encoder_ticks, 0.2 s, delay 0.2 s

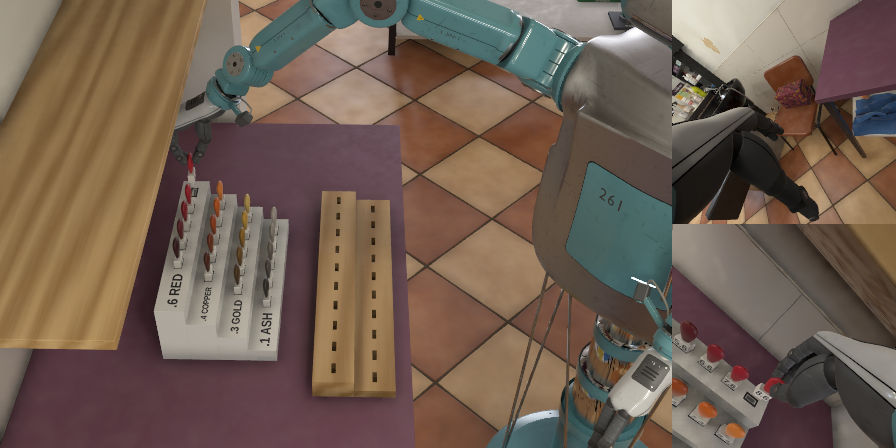R joints -47 137 -32 70 49 9 128, 450 -712 210, 6 -5 -100, 71 -70 8, 5, tips 15 37 124, 23 56 125, 6 57 125. L joints 22 25 -29 143 12 -114 41, 373 169 190, 0 0 -100, -100 0 0, 96, tips 15 12 123, 21 -106 124, 4 -106 125. Torso joints 399. Base. Camera 1169 433 1247, -51 -54 -67, -72 69 0
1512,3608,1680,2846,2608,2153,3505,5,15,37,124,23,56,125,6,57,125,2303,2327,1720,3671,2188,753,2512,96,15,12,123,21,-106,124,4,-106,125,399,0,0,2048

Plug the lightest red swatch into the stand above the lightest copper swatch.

1439,3640,1670,2822,2642,2157,3569,0,18,57,116,21,44,120,5,48,121,2302,2328,1719,3669,2187,755,2512,96,15,12,123,21,-106,124,4,-106,125,399,0,0,2048
